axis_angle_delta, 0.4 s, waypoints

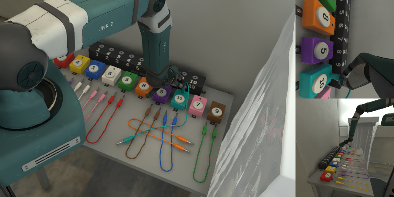R 673 119 804, 59 -39 -71, 56 83 1, 0, tips 13 39 124, 16 56 127, 6 44 68. Base. Camera -12 -411 1653, 46 48 -75, 79 -60 9

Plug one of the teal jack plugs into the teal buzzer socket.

position: 0.0 0.0 -1.4; rotation: -0.15 0.99 0.08 0.6; thumb: 0.3 1.5 -0.5; index: 0.3 -1.8 -0.7; middle: 0.0 0.0 -0.4
base: 0.0 0.0 0.0
